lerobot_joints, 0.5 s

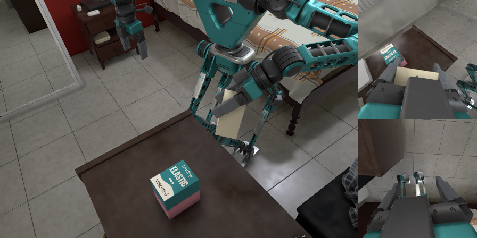R joints 97 40 -84 105 -82 99 -114, 430 -149 212, 0 0 -100, 0 -100 0, 94. L joints 37 84 -31 115 -76 46 137, 480 293 228, 59 -54 -59, -79 -51 -33, 84. Torso joints 81. Camera 903 611 749, -44 -52 -73, -69 72 -10
{"right_j1.pos": 97.4, "right_j2.pos": 40.2, "right_j3.pos": -84.2, "right_j4.pos": 105.0, "right_j5.pos": -81.7, "right_j6.pos": 98.7, "right_j7.pos": -114.2, "right_grip.pos": 100, "left_j1.pos": 36.8, "left_j2.pos": 83.6, "left_j3.pos": -30.9, "left_j4.pos": 114.9, "left_j5.pos": -76.4, "left_j6.pos": 46.1, "left_j7.pos": 136.5, "left_grip.pos": 89, "t1.pos": 81.0}

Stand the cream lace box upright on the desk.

{"right_j1.pos": 97.5, "right_j2.pos": 40.2, "right_j3.pos": -84.1, "right_j4.pos": 105.0, "right_j5.pos": -81.6, "right_j6.pos": 98.8, "right_j7.pos": -114.2, "right_grip.pos": 100, "left_j1.pos": 50.8, "left_j2.pos": 61.3, "left_j3.pos": -44.8, "left_j4.pos": 104.7, "left_j5.pos": -92.3, "left_j6.pos": 59.2, "left_j7.pos": 150.5, "left_grip.pos": 88, "t1.pos": 80.1}
